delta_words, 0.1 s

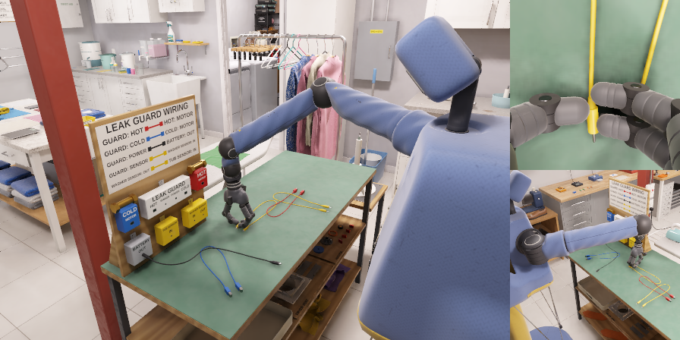R -84 840 1315, 10 99 -7, 87 -12 -49, 3, tips 0 -16 157, 15 6 160, -15 13 160. Base. Camera 843, -1 40 91, 100 2 0

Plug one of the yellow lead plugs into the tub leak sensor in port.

R down 2 away 1 tipaway 0 close 3t500503500i500499498m500498499 B500500500
